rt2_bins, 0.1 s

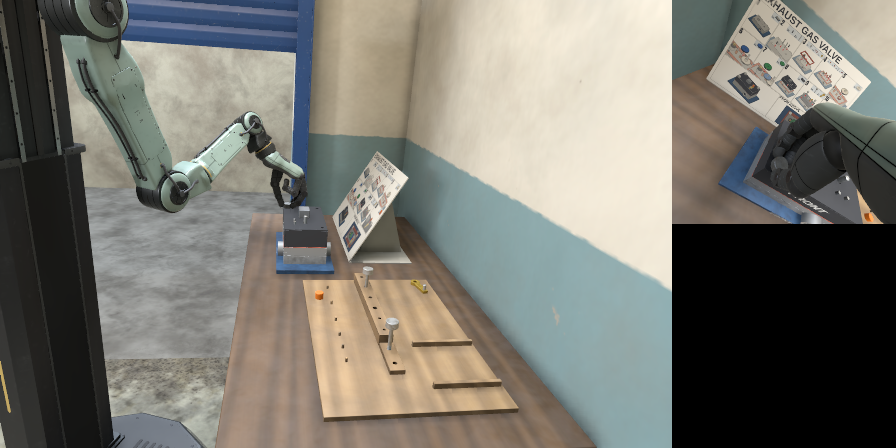R 306 521 938, -1 1 -100, 95 32 0, 15, tips 19 38 148, 31 72 150, 8 73 149, -13 51 67. Base. Camera 748 -782 1343, -20 92 -32, 97 23 7

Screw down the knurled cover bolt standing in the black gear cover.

0 128 128 128 128 128 94 254 128 128 128 128 128 128 128 128 128 128 128 128 128 128 128
